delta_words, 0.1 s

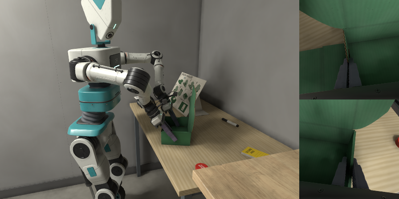R 126 520 967, 61 79 -9, -14 -1 -99, 15. L 173 542 1194, 46 88 -7, -14 0 -99, 2. Base. Camera 1342, -1 29 96, 100 2 0

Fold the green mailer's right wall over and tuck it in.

R left 1 down 9 near 3 tipaway 0 close 15 L right 1 down 14 away 2 tipaway 0 close 2 B500500500
